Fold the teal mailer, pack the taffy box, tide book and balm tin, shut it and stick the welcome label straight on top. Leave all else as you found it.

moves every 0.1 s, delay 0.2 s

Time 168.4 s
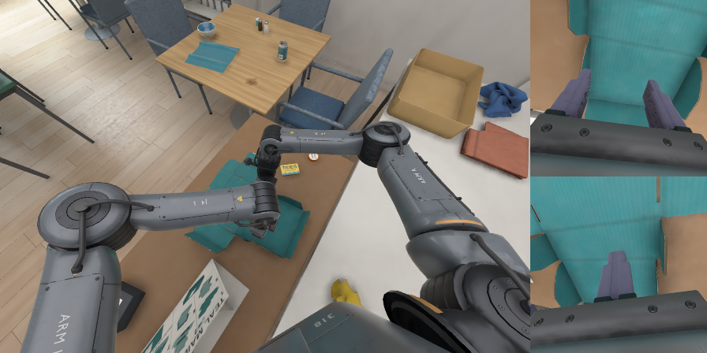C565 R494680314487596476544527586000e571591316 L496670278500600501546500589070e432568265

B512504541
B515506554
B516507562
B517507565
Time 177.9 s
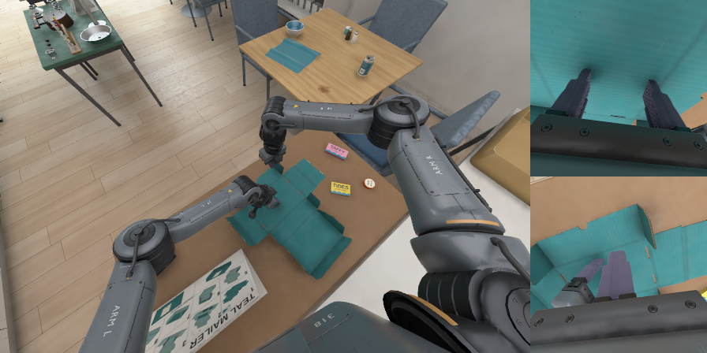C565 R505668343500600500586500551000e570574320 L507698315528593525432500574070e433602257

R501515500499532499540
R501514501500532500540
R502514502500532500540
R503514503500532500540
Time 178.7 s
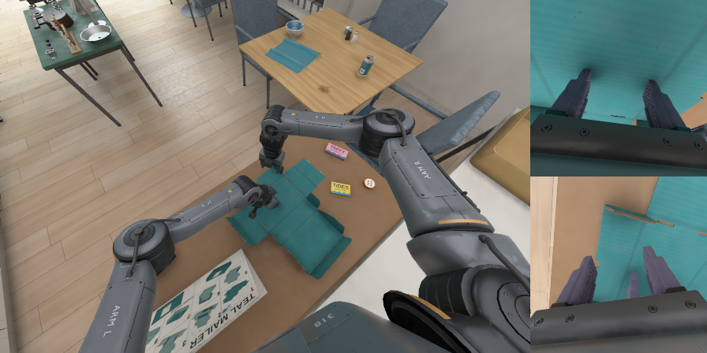C565 R505678344500600500590500456069e568583319 L507698315528593525432500574070e433602257

R519520515500515500500
R521530515e502509498
R515529510e498510498
R506522504e497513496
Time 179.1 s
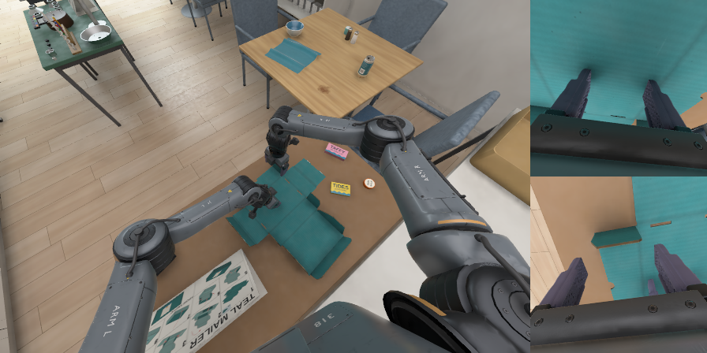C565 R511685349500600500567500426089e571588317 L507698315528593525432500574070e433602257

R501513500
hold
hold
hold
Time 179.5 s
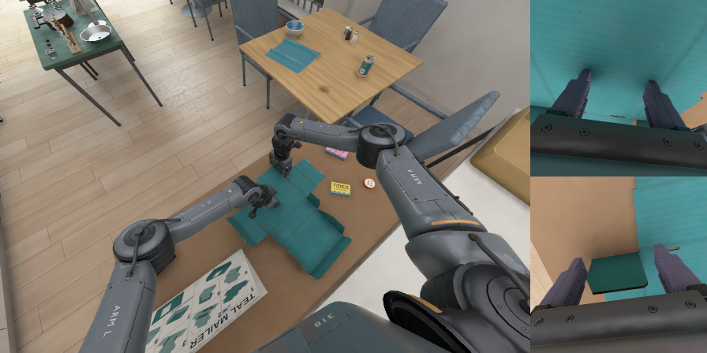C565 R515695352500600500568500426089e570592316 L507698315528593525432500574070e433602257

R503496498 L500512500
R504492495 L500514500
R506489495 L500515500
R506488495
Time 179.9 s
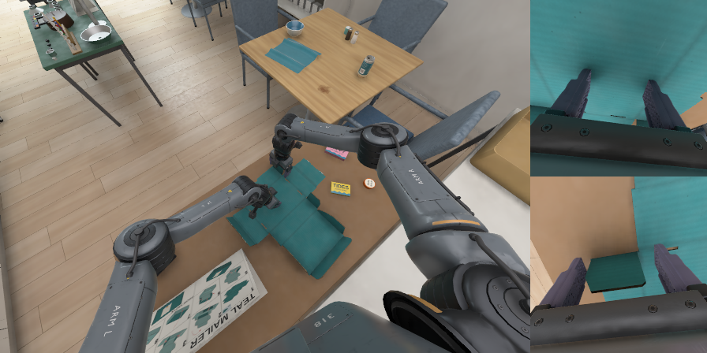C565 R516693351500600500568500426089e571592316 L507698315528593525432500574070e434602257

R507486493
R510486490
R513487488
R515488486
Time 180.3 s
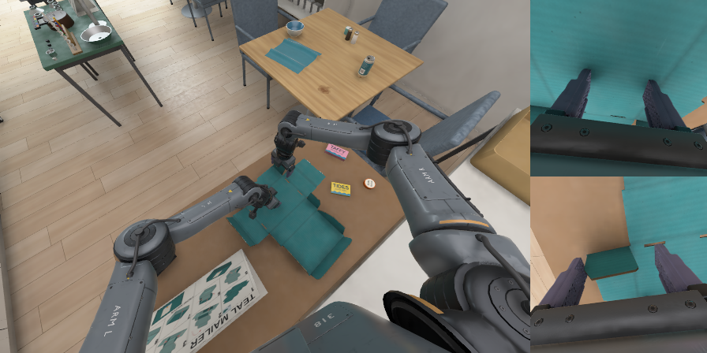C565 R518687349499600501568501426090e576589316 L507698315528593525432500574070e434602256

R517490482
R519492480
R520495480
R520498480
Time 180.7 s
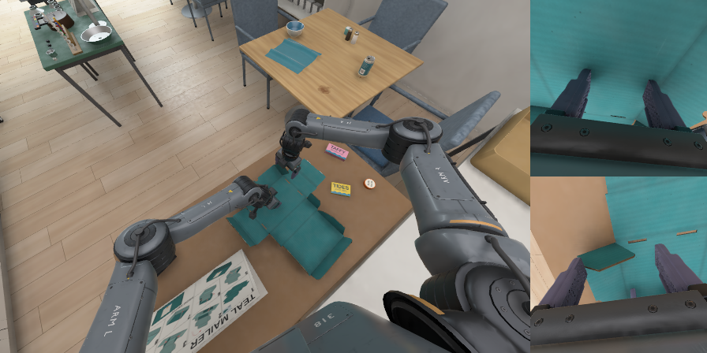C565 R522681344498600502568502426090e585587316 L507698315528593525432500574070e434602256

R519502480
R518505481
R517507482
R516510483
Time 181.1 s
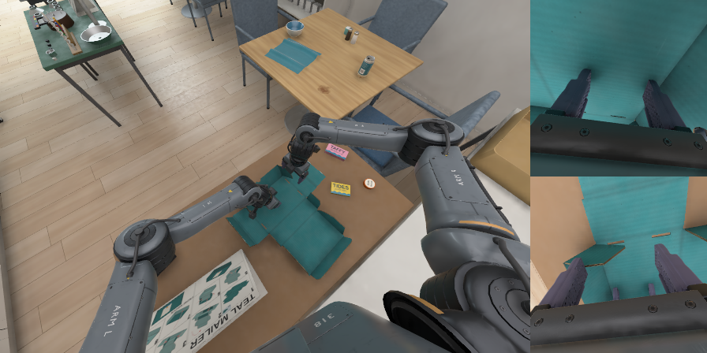C565 R529679337498600502568502426089e594585313 L507698315528593525432500574070e434602256

R514511485
R511511488
R507509492
R504505496
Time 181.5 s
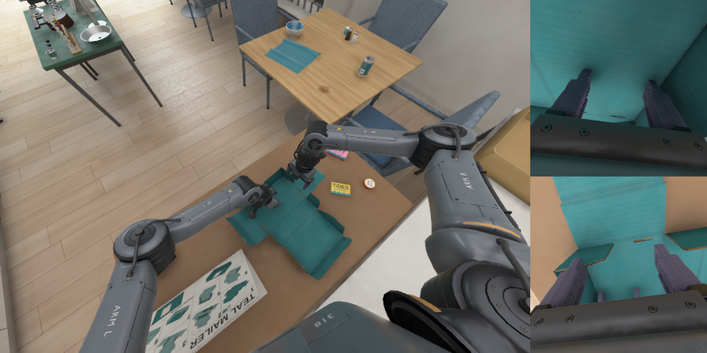C565 R535681331499600502568502426089e600586311 L507698315528593525432500574070e434602256

R503496496
R505487494
R513484486
R521487478
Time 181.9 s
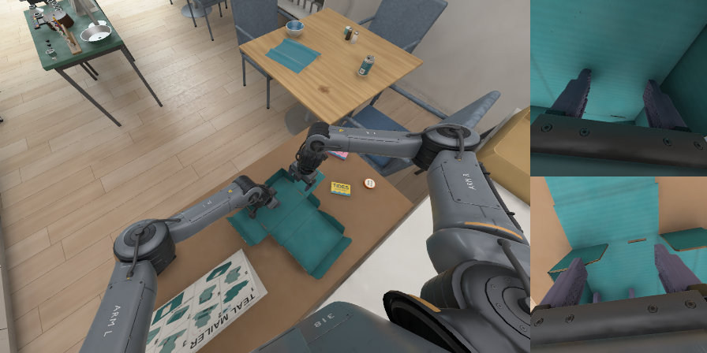C565 R536680329499600501568501426089e602586310 L507698315528593525432500574070e434602257

R525494473e525491488
R526503471
R524513474
R520522478
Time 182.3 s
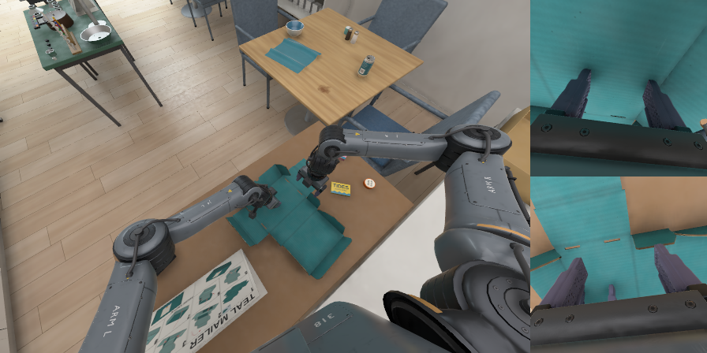C565 R545676320500600501568501426089e611582306 L507698315528593525432500574070e433601257

R513531486
R506535494
R502530498
R501520499
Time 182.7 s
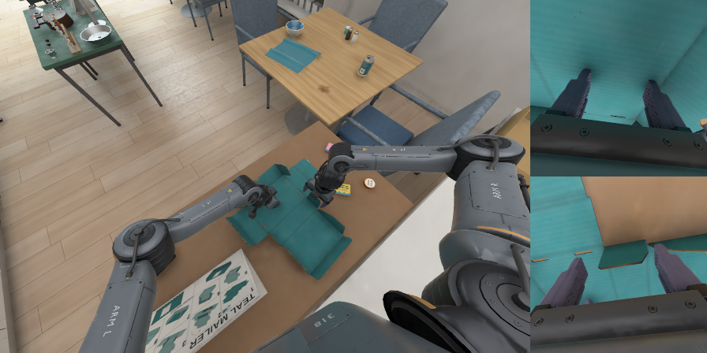C565 R552687312500600500568500426089e617584301 L507698315528593525432500574070e433602257

R501510500
hold
hold
hold
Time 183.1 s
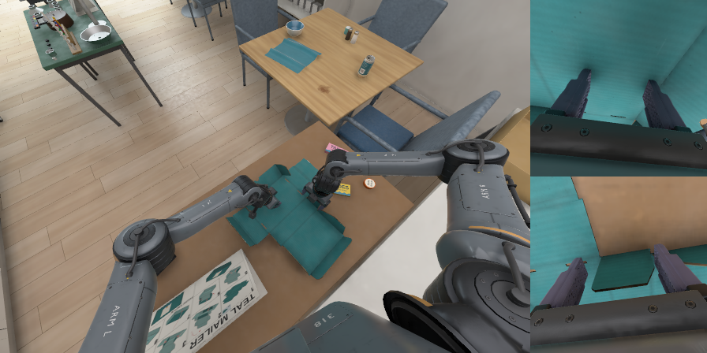C565 R552694312500600500568500426089e616588301 L507698315528593525432500574070e433602257

R500497501
R498493504
R497489505
R497487505500500500496
R496485507
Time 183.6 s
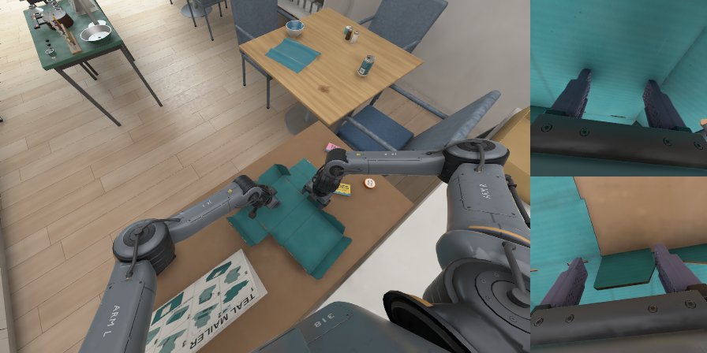C565 R552693312500600500568500426089e615587301 L507698315528593525432500574070e433602257

R493485509501501500489
R491485511
R502505497500499500500 L501500499
hold
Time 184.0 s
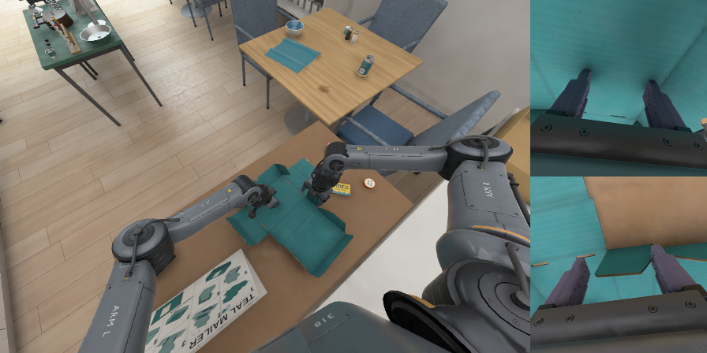C565 R550687314501600499567499426080e614586303 L506697315527593525432500573070e433601257

L502500498
hold
hold
hold
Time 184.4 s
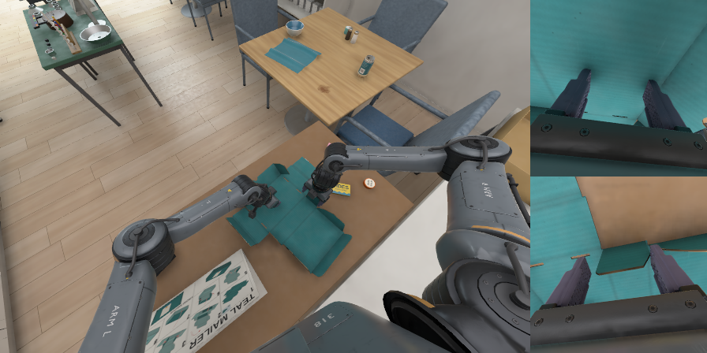C565 R551688314501600499568499427079e615586302 L506697315527593525432500573070e433601257

R502505499500500501506 L503494504500500500506
R503511499500499501500 L506489508500499500500
R503513500 L510493512
R501512501501499501500 L512500515500499500500
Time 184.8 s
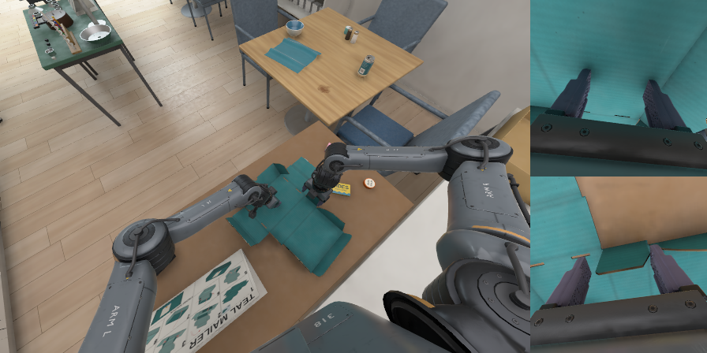C565 R551688313500600499568499427078e615586302 L507696316528593525432500574070e434601257

R500508500 L514503516500498500500
R500503500500499500500 L513504514
L508505509
L501506503
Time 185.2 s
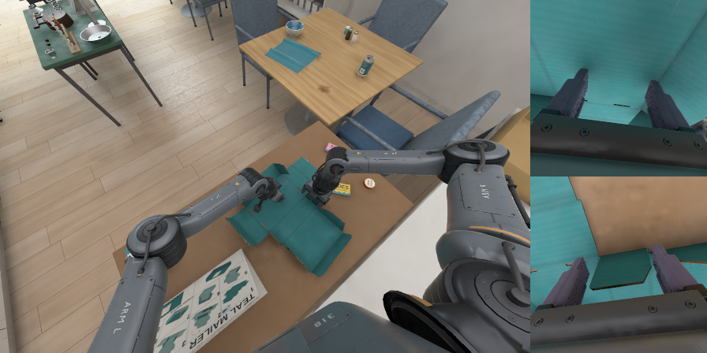C565 R552693313499600500569501428084e615588301 L512695322527593526431500572076e442601259

L499507500
L500507499
L501506500
R501500500 L501509500
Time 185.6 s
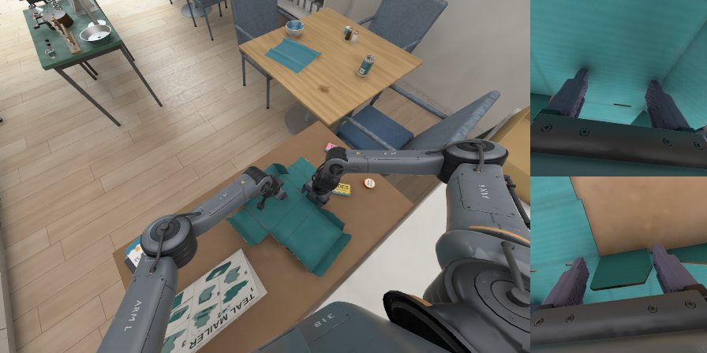C565 R551693314499600500570500428084e615588301 L514697324527593526430500572076e446602259

L500512499
L500514499
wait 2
R500498501
R499495502
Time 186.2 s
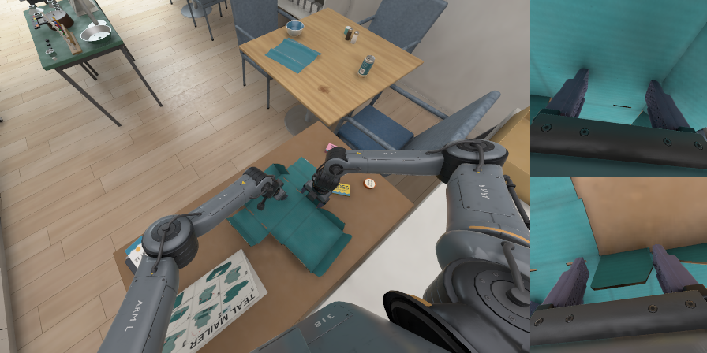C565 R551693314499600500570500428084e615588301 L514698324527593526430500572076e447602259

R498493502
R499493502
R499493502
R498493503
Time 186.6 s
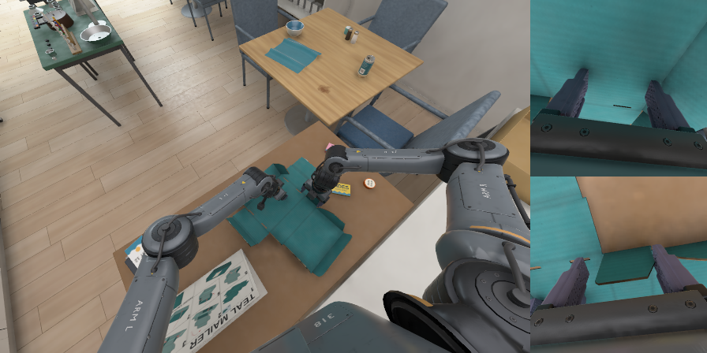C565 R551691314500600500570500428085e615587302 L514698324527593526430500572076e447602259

R497493504
R495492505
R494491506
R494491507
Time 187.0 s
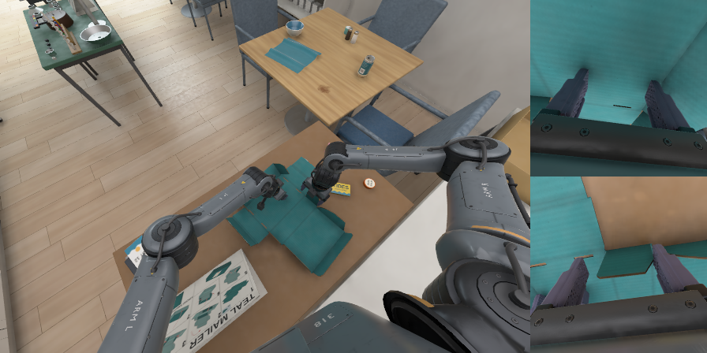C565 R550688315500600499570499428085e615587302 L514698324527593526430500572076e447602259

R493492508
R491493509
R491493509
R490493510 L501514499
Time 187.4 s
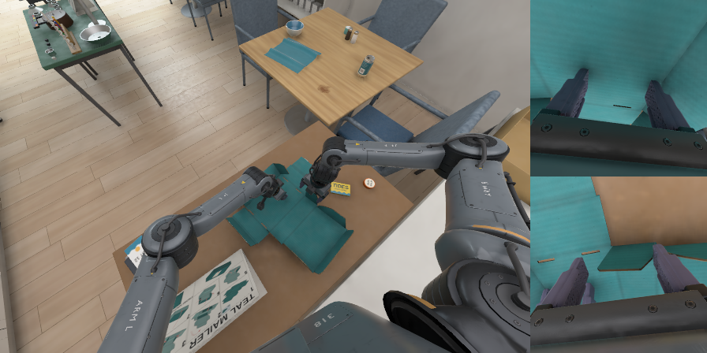C565 R548685317501600499570499429086e613586304 L514698324527593526430500572076e447602259

R490494510
R490496510
R490496510
R491497509
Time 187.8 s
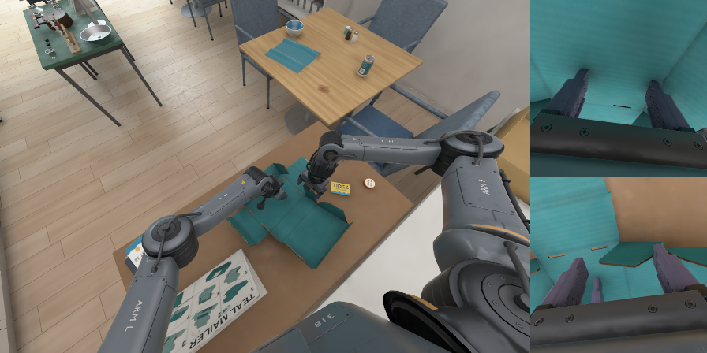C565 R545682320501600499570498428086e611585305 L514698324527593526430500572076e447602259

R494499507
hold
hold
hold
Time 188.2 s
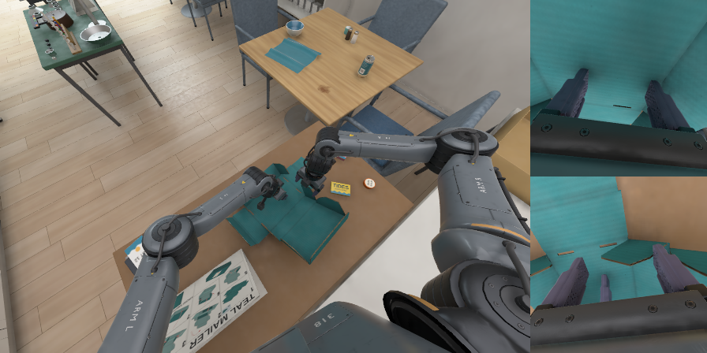C565 R543680323501600499570498428086e608585307 L514698324527593526430500572076e447602259

R494500506501500501494
R491498509500500500492
R492499509497501502500
R496501505494503503500
R498502504492503504500
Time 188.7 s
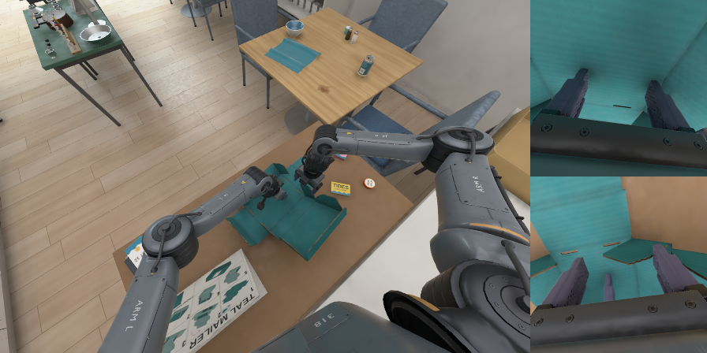C565 R542680324502600498570497428085e606585308 L514698324527593526430500572076e447602259

R498502504492503504496
R498502504493503504500
R498502503493504504500e497499502
R498502503493504504500
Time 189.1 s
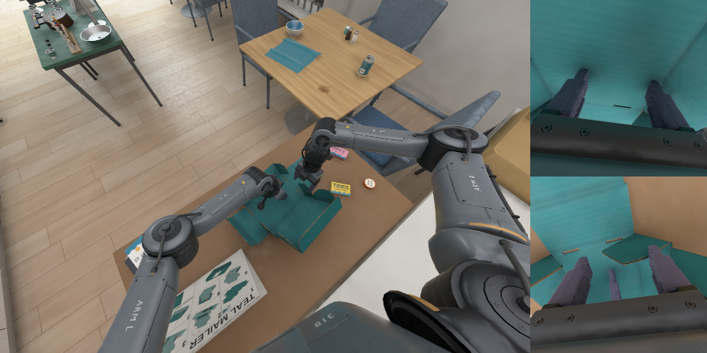C565 R541680326497599486567491426075e605586309 L514698324527593526430500572076e447602259

R498502504494504504500e498496502
R499502504495505505500e501495501
R498501505496506506497e504499498
R499501505496506506500e506501496
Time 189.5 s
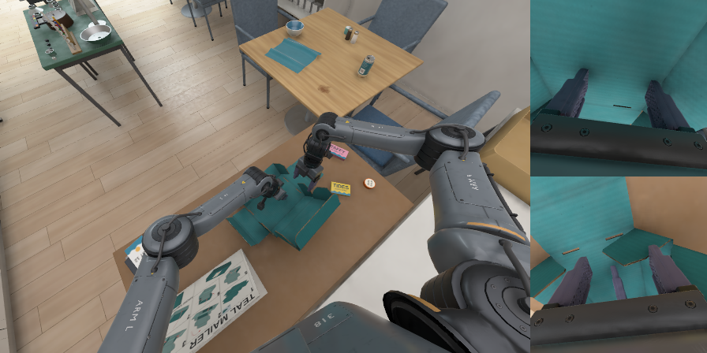C565 R540680327491596475563486424075e603585310 L514698324527593526430500572076e447602259

R498502505497506507500e506501497
R496502508500507506500
R495502510502509505500
R495503511504510505500
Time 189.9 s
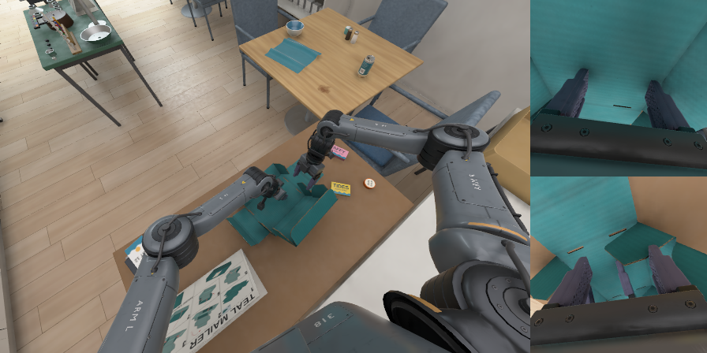C565 R539680329481593470557486419075e605584309 L514698324527593526430500572076e447602259

R495503511506511504500
R495504510507511503500
R496506509507510501500
R497507507507507499500
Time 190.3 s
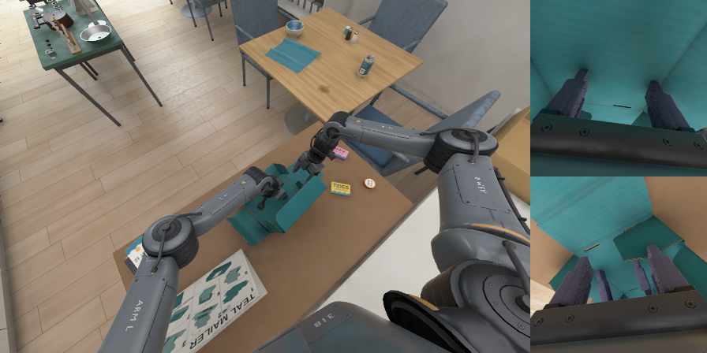C565 R537681334471593478546493411073e609585306 L514698324527593526430500572076e447602259

R499509504507505499500
R501510501506503499500
R501512500505501500500
hold
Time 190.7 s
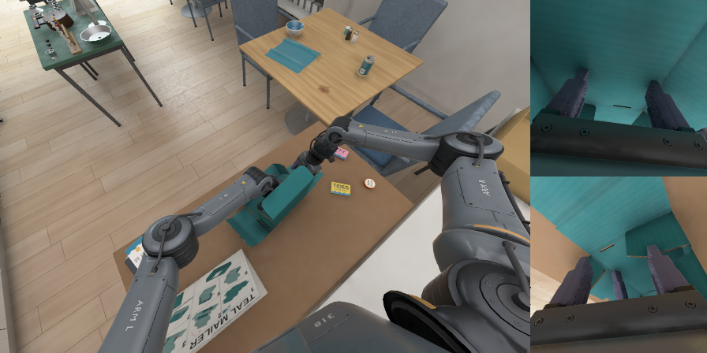C565 R535683337469594490535502406073e611586305 L514698324527593526430500572076e447602259

hold
L497503499501500500460
L492493498501502501460e488492502
L482483497502513505460
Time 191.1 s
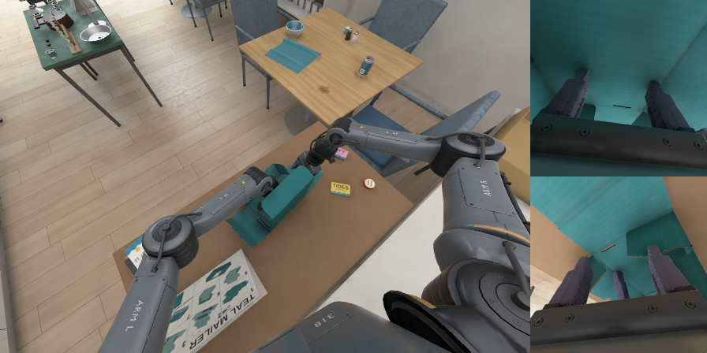C565 R535683337469595491535503406073e612586304 L514698324527593526430500572076e447602259

L473477497502524510500
L468479496501528512460
L467482496501529512460
L466485495500529511461
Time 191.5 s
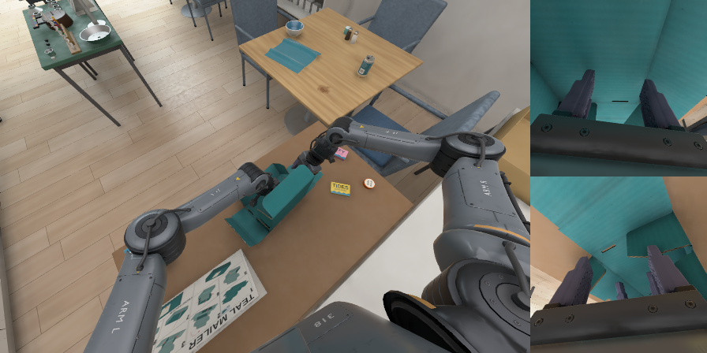C565 R535682337469595491535503406073e612586304 L507691324524594523445493584054e441595261

L465486495499530511500
L464487496499530510500e492471504
L464487496499530509500
L463487495498530509500
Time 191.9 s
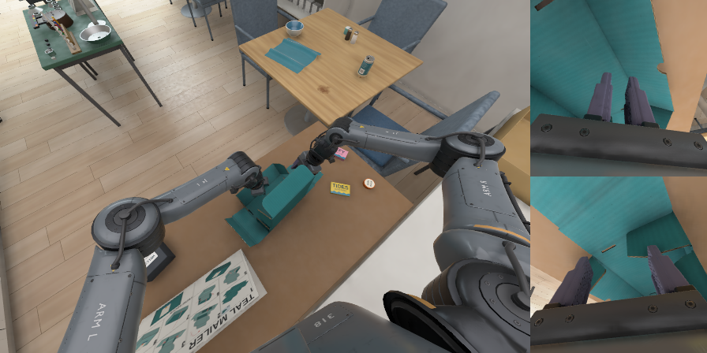C565 R535682337469595491535503406073e611586304 L492684322516598515490486599014e435583264

L464487494497530509500
L465487494497530508500
L467488493496529507500
L475495486496525505500
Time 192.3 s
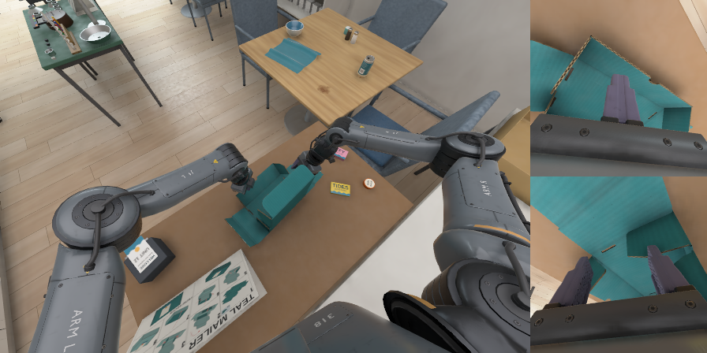C565 R535682337469595491535503406073e611586304 L476678320507599507537490592000e431571264

L486503481497519504500e496487500
L495512484498510502500
L500517493499503501500
L500513497
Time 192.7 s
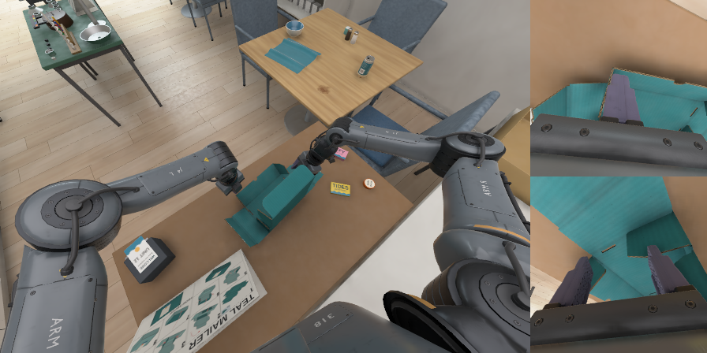C565 R535682337469595491535503406073e612586304 L466675315501600501570499572000e429563264

hold
hold
hold
hold
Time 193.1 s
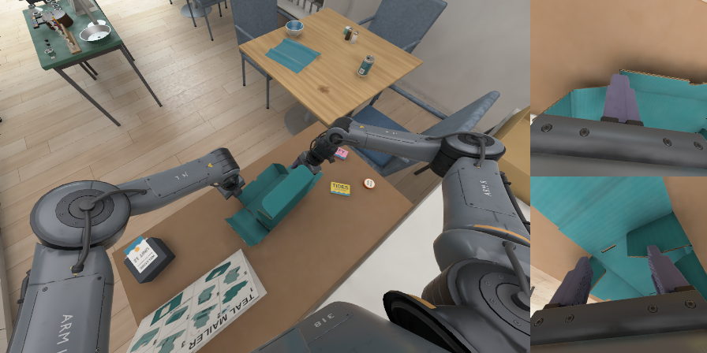C565 R535682337469595491535503406073e611586304 L466680313500600500571500570000e430566264

hold
L499500498
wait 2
L499501499
hold
L500501498
L504502494
L509502490
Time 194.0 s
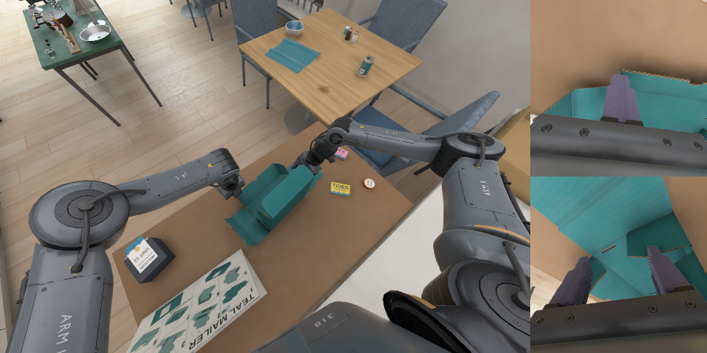C565 R535682337469595491535503406073e611586304 L466680313500600500571500570000e430566264

L510501489
L510501488
L509502488
L510503487
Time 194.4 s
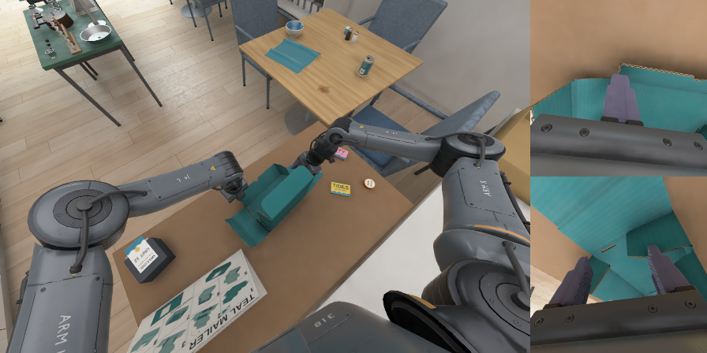C565 R535682337469595491535503406073e612586304 L469680310500600500571500570000e430565264

L513505484
R501512499505499500500 L516508481
R499512498505493500500 L516511481
R497512497505487500500 L514512483
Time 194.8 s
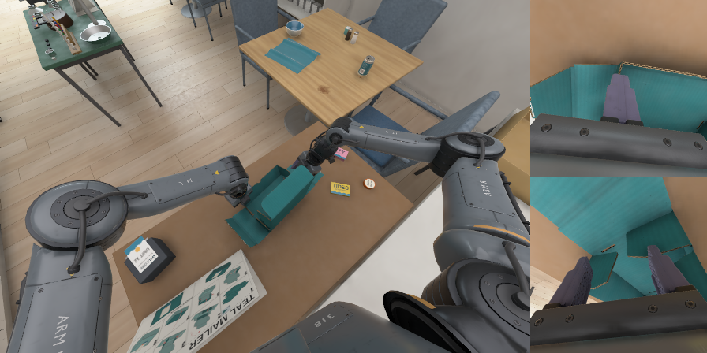C565 R535682337469594491535503406073e612586304 L474680304500600500571500570000e430565264

R496512496505485500500 L508510489
R496512496505484501500
R496512496505483501500
R496512496505484501503
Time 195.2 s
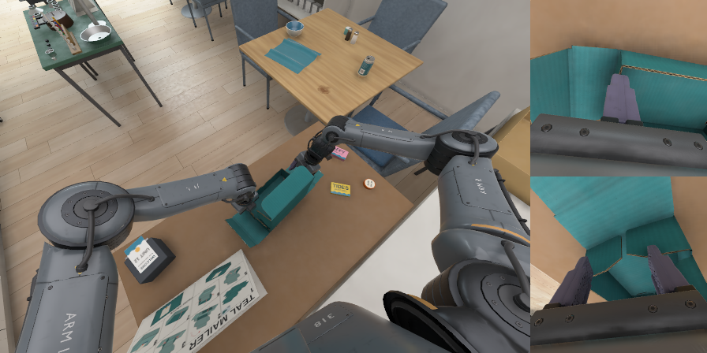C565 R533682336470595487551504414073e609586306 L479682300499600501571500570000e432567264

R498513496503489497500
R500513497502495492504
R500512498502497490500
R502512495500497490508
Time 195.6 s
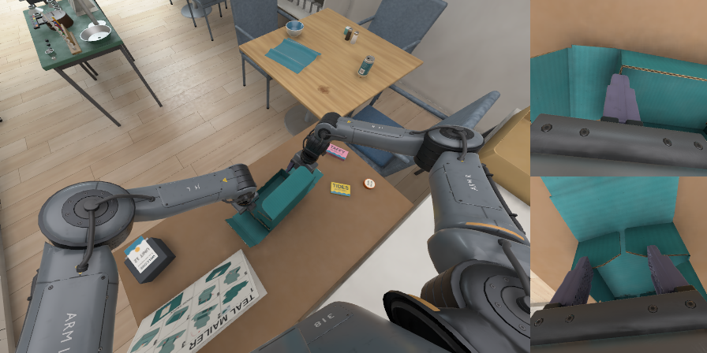C565 R531683335477595481567501425077e604586309 L479682300499600501571500570000e432567265

R503512494497498490500
R502512493496499492500
L500506496
hold
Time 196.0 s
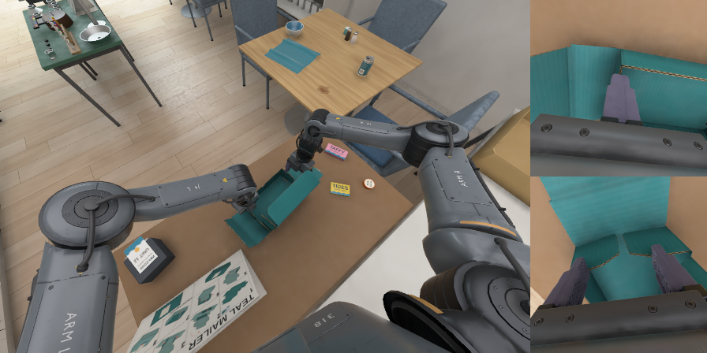C565 R532682335489597480569493428083e596585312 L479682299499600501571500570000e432567265

hold
L495496494
L489486490499500498500
L478479485498500497500e472480490
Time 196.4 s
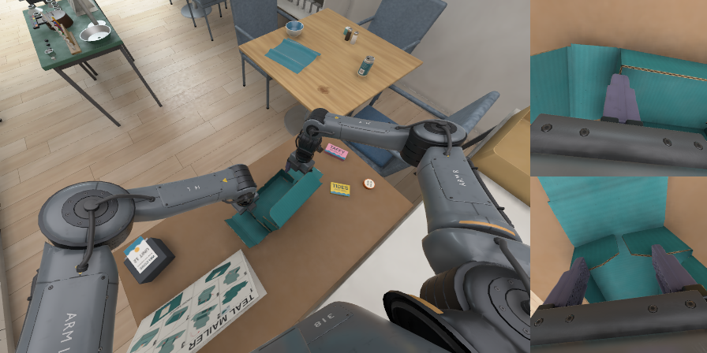C565 R532682335489597479569492428083e595585313 L479682299499600501571500570000e432567264

L468478479496500497500e464478485
L463480475495500497500e461481481
L463484473496500496500e462484478
L465489469496500496500
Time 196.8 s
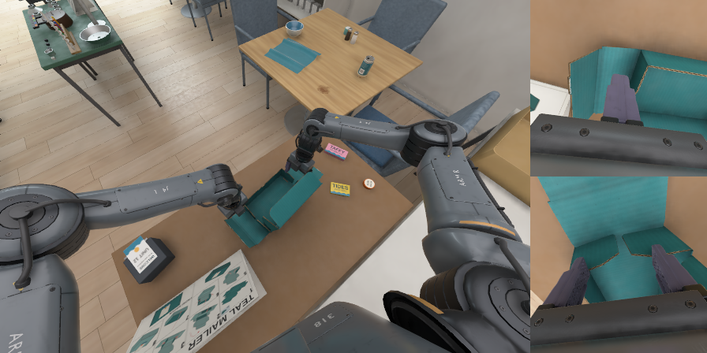C565 R532681335489597479569492428083e595585313 L469672292503600497571500570000e420559260

L471496465495500496500
L487510464496500497500
L502525465496500497500
L508536473496500497500
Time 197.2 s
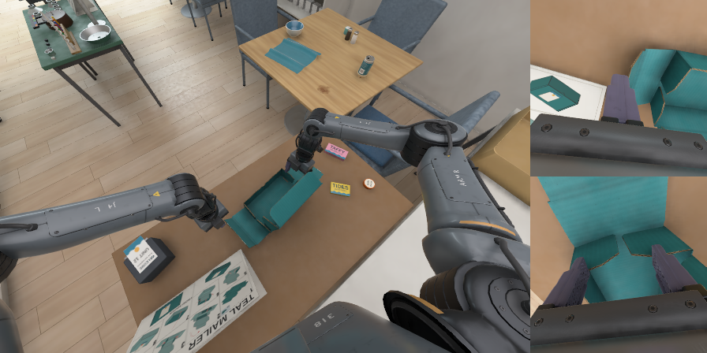C565 R532681335489597479569492428083e595585313 L456669279509599491571499570000e403554250

L507540483497500498500
L503535491e501535500
L502524498e498532496
L508513507500500500500e505524501
